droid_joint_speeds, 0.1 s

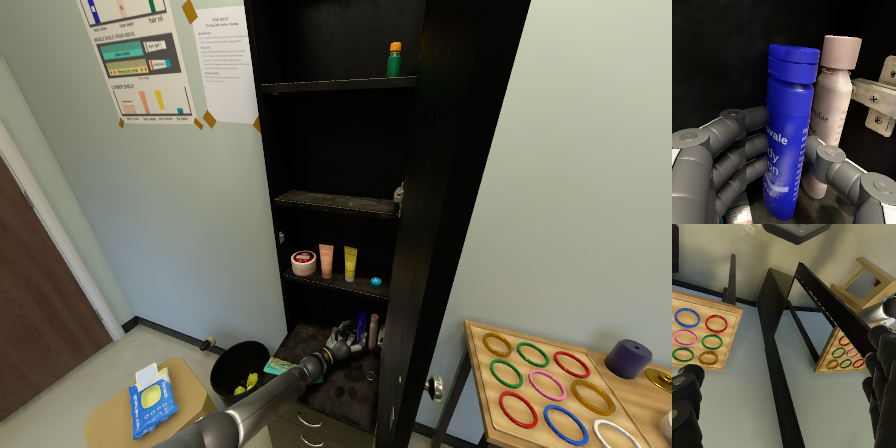R joints 27 121 37 135 -71 67 51, 279 -242 625, 21 31 -93, -44 87 20, 126, tips 0 -75 145, 23 74 147, 0 74 147, -23 74 147. L joints 29 15 -41 40 1 32 120, 751 124 74, 86 -52 -4, -52 -86 0, 24, tips 0 23 145, 23 -20 147, 0 -20 147, -23 -19 147. Torso joints 660. Base. Head 17 25. Camera 141 26 817, 86 27 -43, 30 -95 0

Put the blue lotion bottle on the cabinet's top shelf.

[0.01, 0.00, 0.01, 0.01, 0.00, 0.01, 0.02, 0.00, 0.000, 0.000, 0.000, 0.000, 0.000, 0.000, 0.000, 0.000, 0.000, 0.000, 0.000, 0.000, -0.39, 0.37, 0.09, 1.03, 0.01, -0.50, 0.03, 0.93, 0.000, 0.000, 0.000, 0.000, 0.000, 0.000, 0.000, 0.000, 0.000, 0.000, 0.000, 0.000, 0.000, 0.000, 0.000, 0.00, 0.00, 0.00]
